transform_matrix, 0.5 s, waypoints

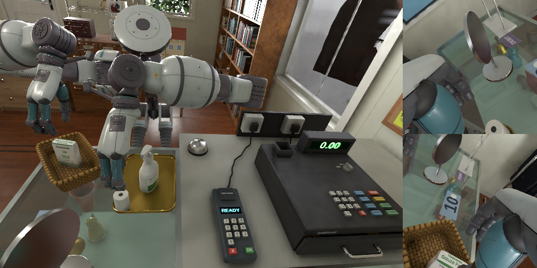R 631 -214 186, 0 0 -100, 98 -19 0, 53, tips 21 21 153, 30 95 154, 6 95 154. L 811 2 157, -1 0 -100, -100 0 1, 52, tips 22 -22 153, 30 -94 155, 6 -94 154. Camera 1218 134 573, -81 14 -57, 10 99 11
right matrix: 0.186 0.983 0.002 0.631 0.983 -0.186 -0.004 -0.214 -0.003 0.003 -1.000 0.186; gripper: 0.053; thumb: 0.021 0.021 0.153; index: 0.030 0.095 0.154; middle: 0.006 0.095 0.154
left matrix: 0.001 -1.000 -0.008 0.811 -1.000 -0.001 0.005 0.002 -0.005 0.008 -1.000 0.157; gripper: 0.052; thumb: 0.022 -0.022 0.153; index: 0.030 -0.094 0.155; middle: 0.006 -0.094 0.154

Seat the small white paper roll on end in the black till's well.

right matrix: 0.186 0.983 0.003 0.630 0.983 -0.186 -0.003 -0.214 -0.003 0.003 -1.000 0.187; thumb: 0.021 0.020 0.153; index: 0.030 0.094 0.154
left matrix: 0.000 -1.000 0.000 0.808 -1.000 0.000 0.000 -0.006 0.000 0.000 -1.000 0.095; gripper: 0.053; thumb: 0.022 -0.021 0.153; index: 0.030 -0.095 0.155
